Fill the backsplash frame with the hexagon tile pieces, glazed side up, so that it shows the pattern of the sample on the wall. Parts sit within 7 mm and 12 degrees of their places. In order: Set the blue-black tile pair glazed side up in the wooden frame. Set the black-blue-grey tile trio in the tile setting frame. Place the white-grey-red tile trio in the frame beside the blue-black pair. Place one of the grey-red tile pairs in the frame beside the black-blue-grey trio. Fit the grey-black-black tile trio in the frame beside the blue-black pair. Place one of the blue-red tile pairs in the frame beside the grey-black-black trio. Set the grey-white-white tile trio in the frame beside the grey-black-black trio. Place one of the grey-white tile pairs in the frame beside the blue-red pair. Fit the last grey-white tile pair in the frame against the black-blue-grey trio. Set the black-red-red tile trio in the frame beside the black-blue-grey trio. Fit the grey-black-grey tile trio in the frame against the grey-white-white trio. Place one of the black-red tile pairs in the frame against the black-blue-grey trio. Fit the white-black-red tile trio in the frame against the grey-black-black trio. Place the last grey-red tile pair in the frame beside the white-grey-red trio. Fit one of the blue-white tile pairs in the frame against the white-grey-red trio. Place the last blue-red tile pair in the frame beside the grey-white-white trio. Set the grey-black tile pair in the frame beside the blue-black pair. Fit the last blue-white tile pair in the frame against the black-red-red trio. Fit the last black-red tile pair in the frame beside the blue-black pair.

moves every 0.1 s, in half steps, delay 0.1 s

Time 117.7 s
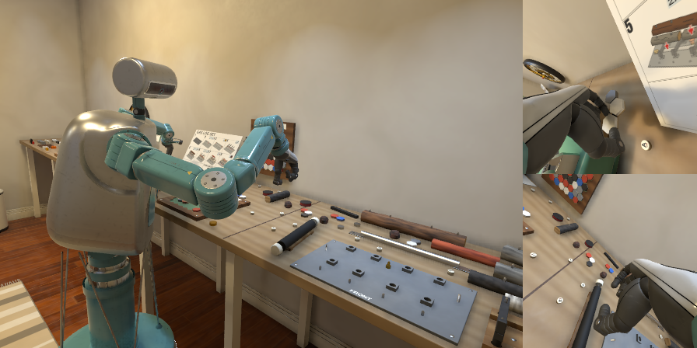C513 R523564495503600503569496572023t517521606i516573607m506544574e477551419 L359593716486599501522504403016t517475607i518433608m506455563e334525632

L522502386497442501500e492494493
L541502387497458501500
L556502393498474499500
L568504400
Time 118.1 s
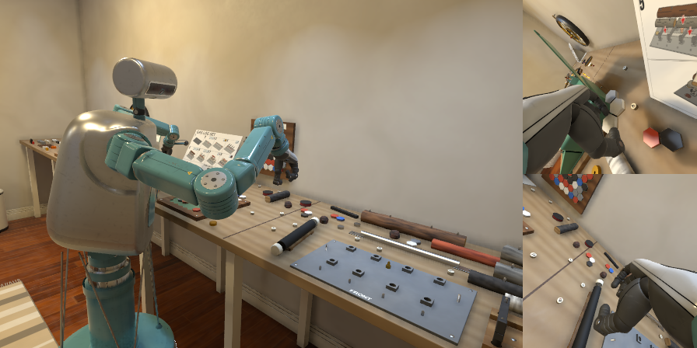C513 R523564495503600503569496572023t517521606i516573607m506544574e477551419 L363592693486599496560505420016t517475607i518433608m506455563e331522629

L575504409496500500500
L571504425496508500500
L559504444496510500500
L540504464496508499500
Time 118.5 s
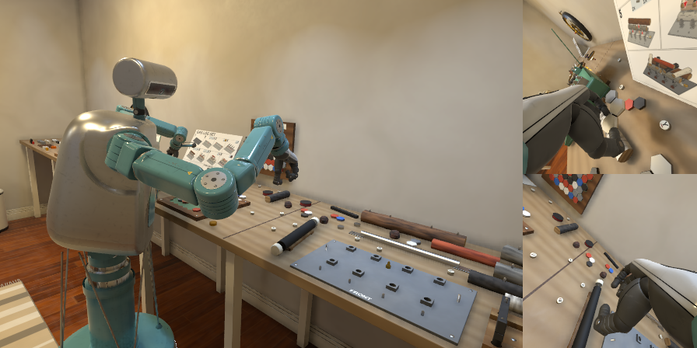C513 R523564495503600503569496572023t517521606i516573607m506544574e477551419 L377592674486599496561505421016t517475607i518433608m506455563e334523631

L523504481496506499500
L509502493
hold
hold
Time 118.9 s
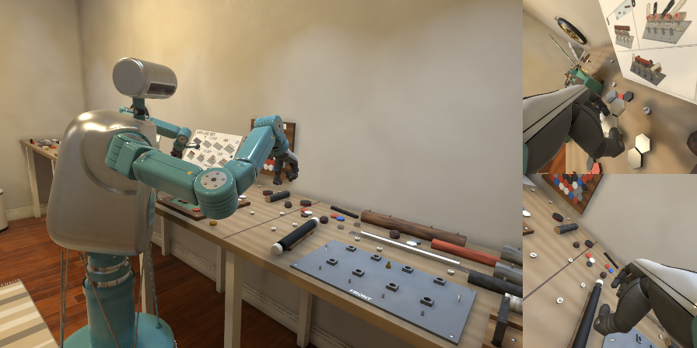C513 R523564495503600503569496572023t517521606i516573607m506544574e477551419 L383593669487599495558504418016t517475607i518433608m506455563e336525633

hold
B501497501
B504492502
B507485503
